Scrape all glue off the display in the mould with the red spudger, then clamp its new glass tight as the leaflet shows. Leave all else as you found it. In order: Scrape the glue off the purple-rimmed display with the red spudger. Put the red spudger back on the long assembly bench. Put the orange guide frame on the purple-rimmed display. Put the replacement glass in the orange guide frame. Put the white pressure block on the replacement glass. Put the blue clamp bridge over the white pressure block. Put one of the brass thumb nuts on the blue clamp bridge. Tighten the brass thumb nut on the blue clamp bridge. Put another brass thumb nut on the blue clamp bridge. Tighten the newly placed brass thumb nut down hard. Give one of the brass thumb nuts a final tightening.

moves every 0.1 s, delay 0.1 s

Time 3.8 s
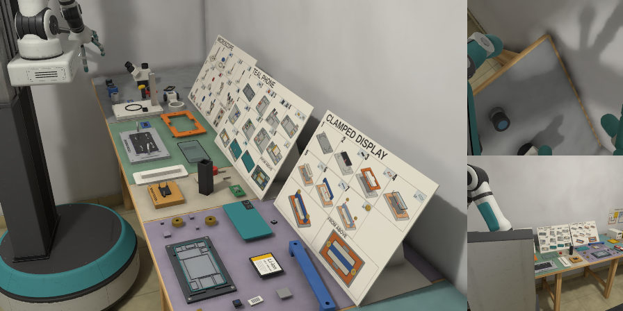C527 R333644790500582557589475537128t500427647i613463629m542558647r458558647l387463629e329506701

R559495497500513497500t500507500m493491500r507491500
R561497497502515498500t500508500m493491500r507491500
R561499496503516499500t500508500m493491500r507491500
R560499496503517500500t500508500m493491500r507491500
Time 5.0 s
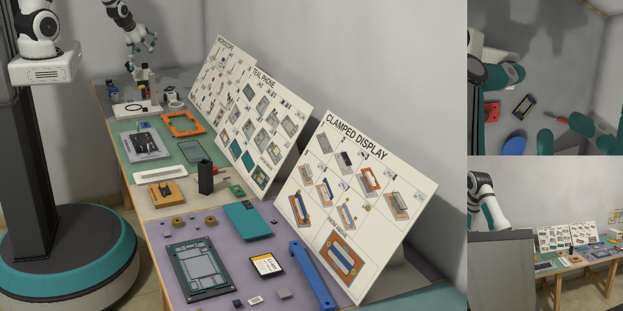C527 R401642788533579552592487462052t500458644i613463629m518525633r482525633l387463629e348510706

R539499496508521508500t500510493m497496500r503496500
R538501497506520508500t500510496m497496500r503496500
R536503497505519509500t500508499r502497500
R534506497502518510500t500506499
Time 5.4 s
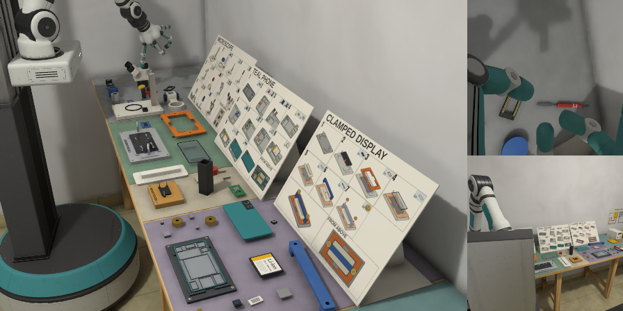C527 R419643788539578549576503435032t500471633i613463629m513518633r487518633l387463629e355513708

R533509497500517511500t500505500
R530512498498516513500t500501499m499499499
R529515497495515515500t500504498i499501501m497496498r502497498l501501501
R527517497493514516500t500502500i500501500m500499500r500499500l500501500
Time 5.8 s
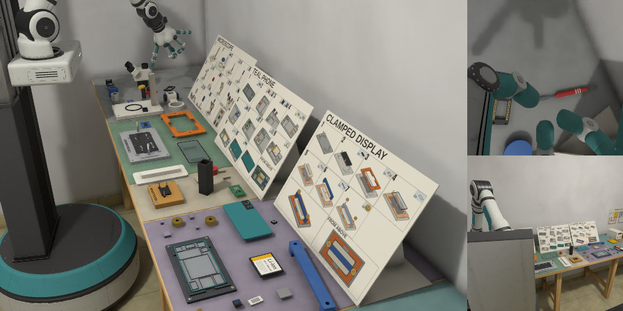C527 R433648787536585539554515417024t500478633i613463629m511516633r489515633l387463629e363519713

R525519498491514516500t500502499m499499499r501499499
R524520499490514515500t500501501i501499499m502502501r499502501l499499499
R524521499489514515500m501501501r499501501
R523519499490514514500m501501501
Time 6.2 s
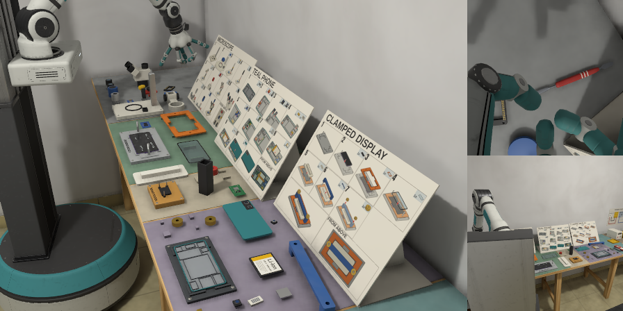C527 R445657787520596520530514406020t500480632i613464629m510514632r490514632l387464629e375531720

R522518499490513512500
R517514498492510510500
R511510499494508507500
R506504499497505503500
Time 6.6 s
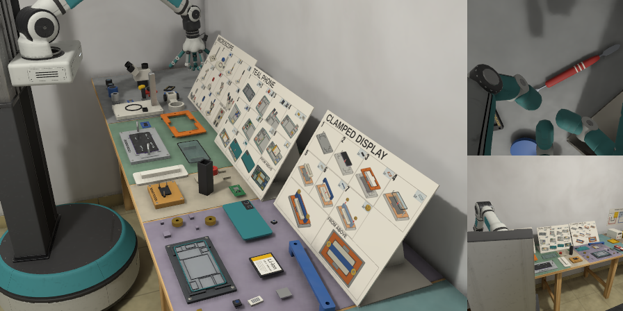C527 R454666786503600503510503400022t500481632i613463629m511515633r489515633l387463629e386549726

hold
hold
hold
hold
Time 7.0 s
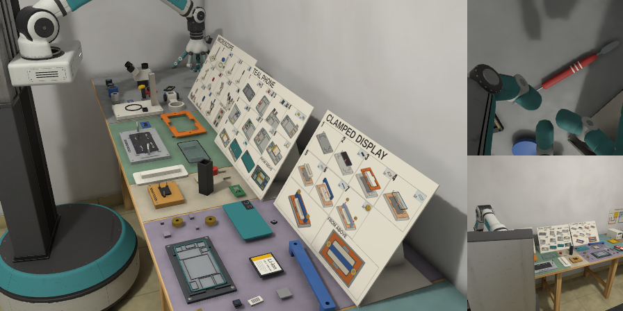C527 R455667786500600500505500400022t500481632i613463629m511515633r489515633l387463629e388554727

hold
hold
R499497499
hold
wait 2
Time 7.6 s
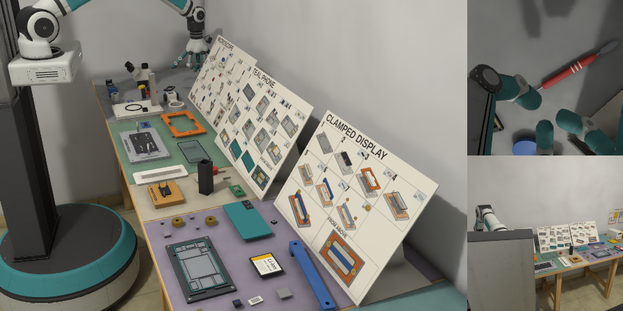C527 R455666786500600500505500400022t500481632i613463629m511515633r489515633l387463629e388553727

R499509496
R500519494500501500500
R500526492500502500500
R500529492500502500500
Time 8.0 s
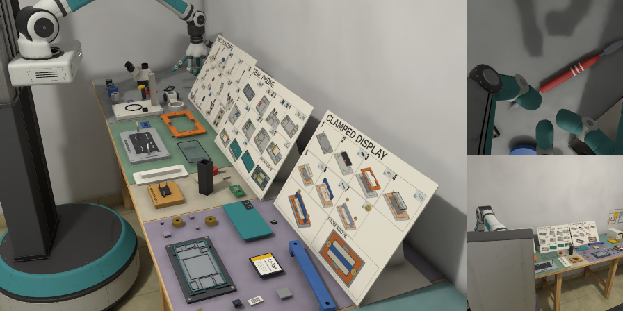C527 R456672785500600500504500400022t500481632i613463629m511515633r489515633l387463629e389555727

R500527494500502500500
R500522496
R499518498
R499515499
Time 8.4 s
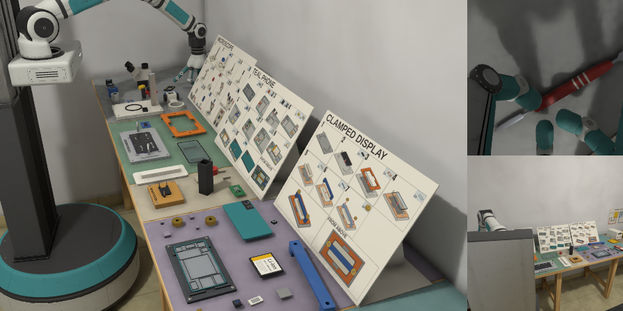C527 R456684783500600500502500400022t500481632i613463629m511515633r489515633l387463629e392562728

R499508499
hold
R499500499
Rr500501500
Rt500501500m499499500r501499500
R498500499t500505500m497496500r503496500
R498499498500501500500
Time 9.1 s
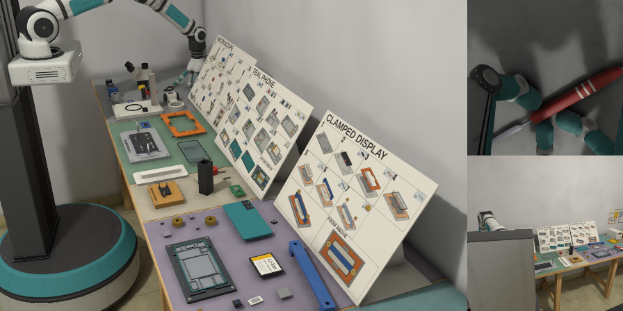C527 R456687783500600500502500400021t500481632i613463629m511515632r489515632l387463629e392565729

Rt500504500m497496500r503496500
Rt500505500m497496500r503496500
Rt500502500m497496500r503496500
Rt500502498m498498498r502498498
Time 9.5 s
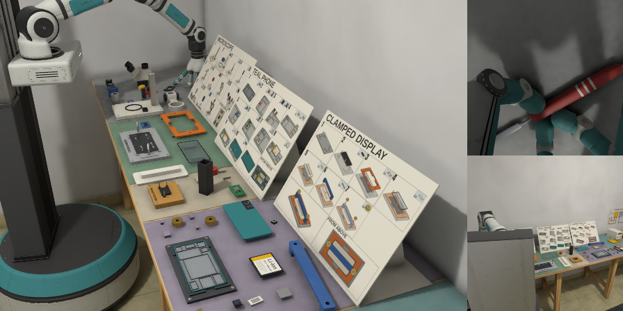C527 R456687782500600500501500400011t500486633i613463629m508511633r492511633l387463629e392565729

R499496499t500509492i497501503m495493492r505493492l503501503
R499490500t500515486i494502505m492489487r508489487l506502505
R499484500t500516486i493503506m491488487r509488488l507503506
R499482499t500515488i494502505m491487488l506502505
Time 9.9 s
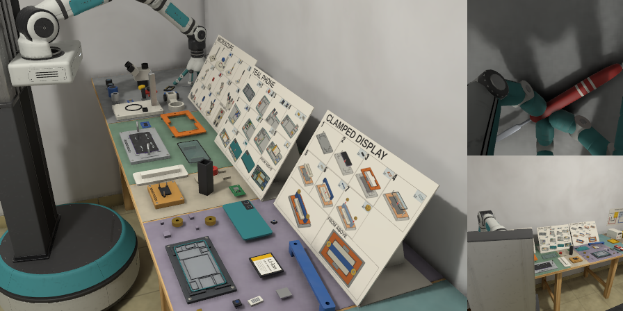C527 R456686782500600500501500400008t500488631i610464631m507510632r493510631l390464631e392563729

R499480498i494502505m492487488l506502505
R499478499i494502505l506502505
R499486499i494502504m492486487r508487488l506502504
R499495499
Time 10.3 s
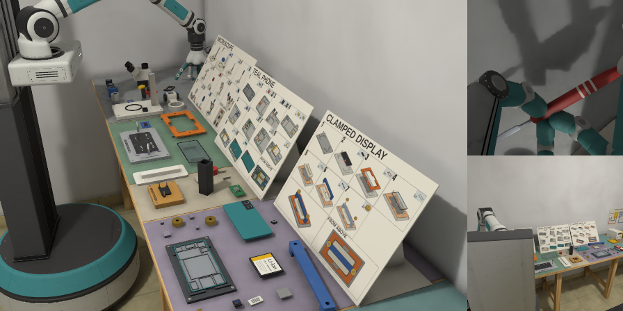C527 R455677782500600500501500400007t500489630i603467638m506510632r493510631l397467638e390558727

hold
Ri495501503l505501503
R498497498i494502503l506502503
R493488496500499500500
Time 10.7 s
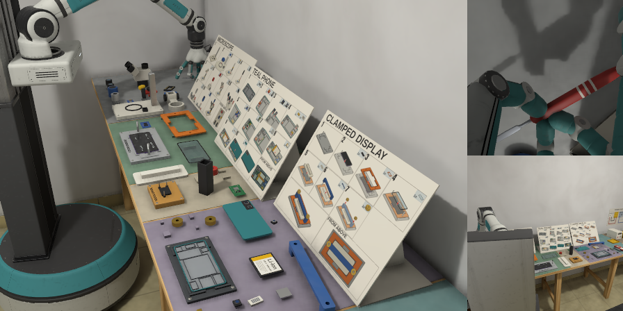C527 R455676782500600500501500400007t500489631i598468641m506510632r493510631l402468641e390557727

R487477493500497499500
R480465489500496498500t500514489i496501502l504501502
R474457485499495499500
R471451483499494499500
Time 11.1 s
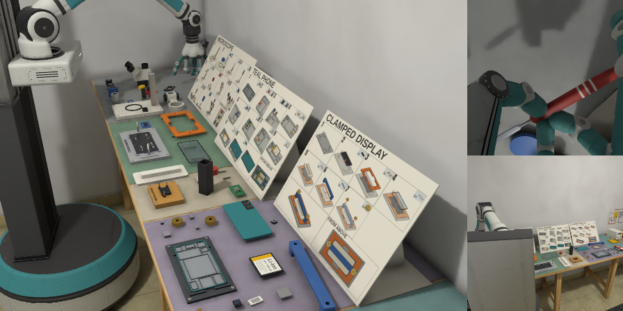C527 R450667780501600500505500400007t500489631i592470644m506510632r493510631l408470644e386546724

R470450482499493499500
R472453478498492498500
R475459473498491498500
R480465466497491497500
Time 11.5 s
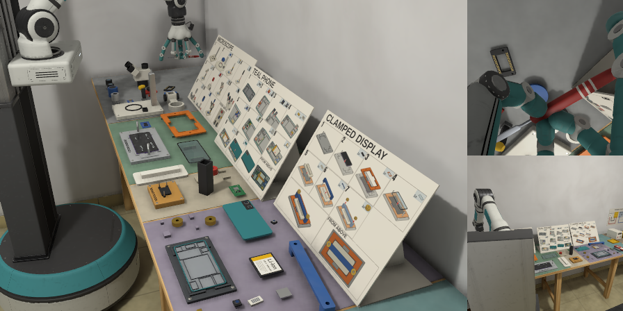C527 R438646771505600499515498401007t500489631i590471645m506510632r493510631l410471645e372526715

R486471460496490497500m493485487
R491479453495488496500
R495486447493488495500
R498490442492488495500
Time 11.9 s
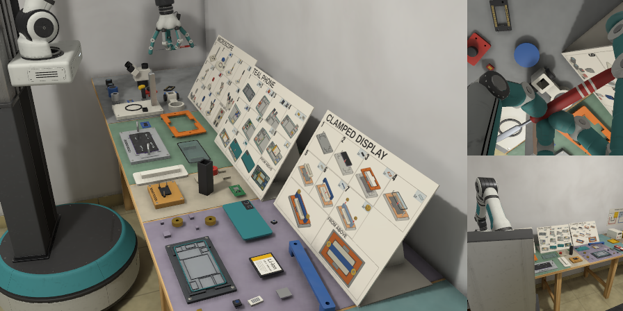C527 R432634754511599495531492405007t500489631i590471645m506510632r493510631l410471645e361513703

R501493440491488496500
R502495439490489497500
R502496438489489497500
R501498439488489498500
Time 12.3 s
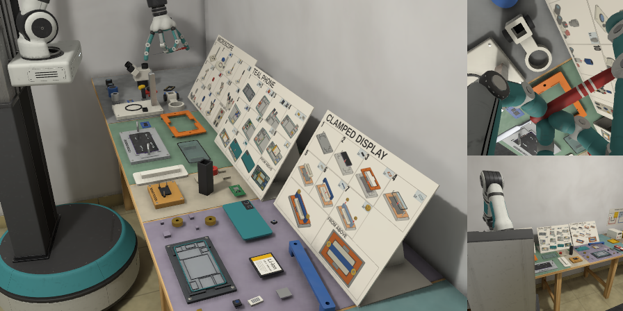C527 R432631728519597486546478414007t500489631i590471645m506510632r493510631l410471645e353507692

R501500439486489499500
R502502439485489501500
R501504439484488503500m493485486r507486488
R501508439483488504500
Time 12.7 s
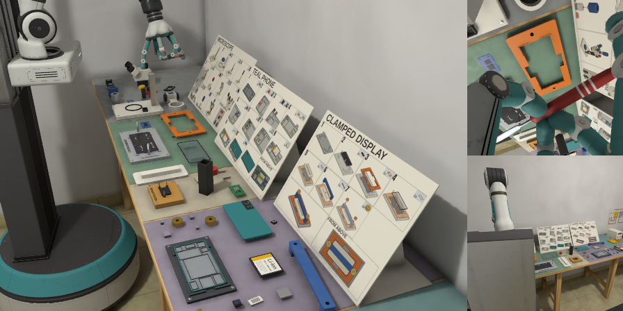C527 R433631701524593471560463429007t500489631i590471645m506510632r493510631l410471645e350505685

R501510440482488506500
R501511440482488509500
R501511440482489511500
R502511440482490513500
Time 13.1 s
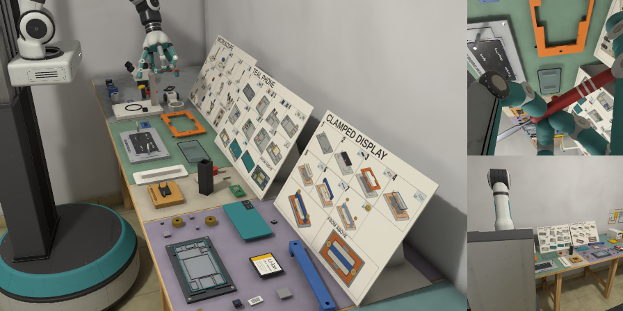C527 R434635674522585453576454453007t500489631i590471645m506510632r493510632l410471645e354506683

R502511440482490515500
R502512439483490517500
R501512439484491519500
R501512439485491521500t500513489m494484485
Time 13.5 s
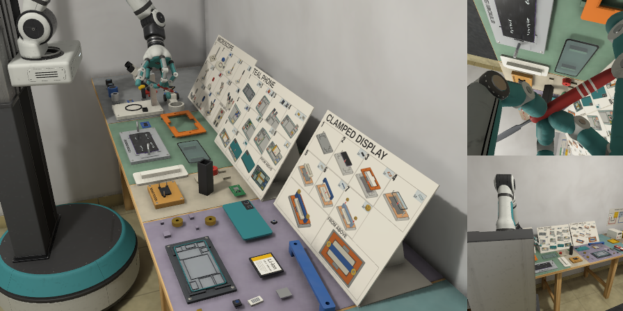C527 R435640647513575435591465478007t500489631i590471645m506510632r493510632l410471645e367511680

R501512439487491523500
R502512439488492524500
R502512442489493524500
R501512451491494522500
